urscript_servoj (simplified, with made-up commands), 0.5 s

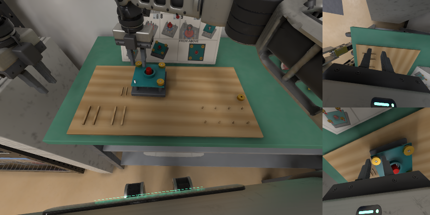R joints 93 -2 -96 54 -84 87 -109, 528 32 80, 0 0 -100, -28 -96 0, 31. L joints 104 64 -97 113 98 -93 125, 398 276 127, 0 0 -100, 97 -25 0, 28. Torso joints 381. Base. Head -6 56. Camera 111 -8 391, 56 -6 -83, -11 -99 0
right: servoj([1.6281, -0.0307, -1.6683, 0.9351, -1.4636, 1.5230, -1.8984])
right: rq_move(182)
left: servoj([1.8201, 1.1169, -1.6950, 1.9775, 1.7093, -1.6180, 2.1771])
left: rq_move(191)
set_torso([0.381])
set_base([0.000, 0.000, 0.0000])
set_head([-0.1063, 0.9769])

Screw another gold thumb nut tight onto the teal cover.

right: servoj([1.6199, -0.0311, -1.6528, 0.9325, -1.4788, 1.5318, -2.4876])
right: rq_move(254)
left: rq_move(192)
set_base([0.000, 0.000, -0.0003])
